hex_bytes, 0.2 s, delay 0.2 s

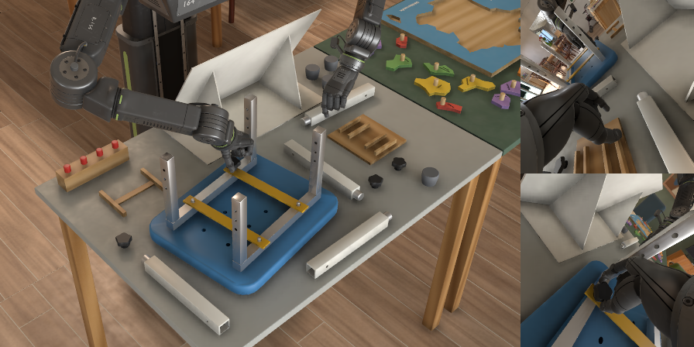R -53 1121 1318, 0 100 0, 53 0 85, 13, tips 2 22 105, 24 58 106, 5 38 59, -9 35 52, -18 34 47. L 196 1133 1544, 0 100 -1, 62 0 79, 23, tips 13 -15 105, 13 -64 105, 5 -36 62, -8 -34 55, -18 -33 50. Base. Camera 1203, 1 66 75, 100 -1 0

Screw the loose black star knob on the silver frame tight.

800800800800800800F7880F80A7F37E5803800800800800800800800800800800800800800800800800B6C800800800800800800800800800800800800800800800800800800
